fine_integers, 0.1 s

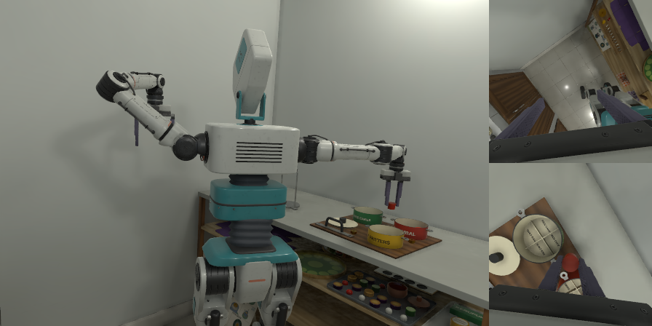R 202 -789 116, 0 0 -100, -32 -95 0, 38. L 331 338 363, 0 0 -100, 0 -100 0, 128. Base. Camera -1207 386 527, 95 -28 -15, -27 -96 6
20150,-78863,11596,30991,-5044,55,3816,33058,33821,36281,-31393,-3,21,12800,0,0,0

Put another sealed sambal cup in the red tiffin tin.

20334,-78798,11572,30969,-5036,6,3615,33123,33862,36240,-31418,-5,0,12800,-2195,48,-660
